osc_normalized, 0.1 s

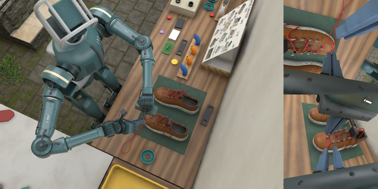R 457 -176 159, 42 64 -64, 87 -8 49, 12. L 472 -110 159, -7 6 -100, -100 0 7, 2. Base. Camera 676 -530 1392, -20 38 -90, 90 43 -2

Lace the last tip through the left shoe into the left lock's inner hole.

[-0.001, 0.080, -0.026, 0.012, -0.016, -0.001, 0.78, -0.001, 0.048, -0.033, 0.047, 0.010, 0.002, 1.00, 0.000, 0.000, 0.000]
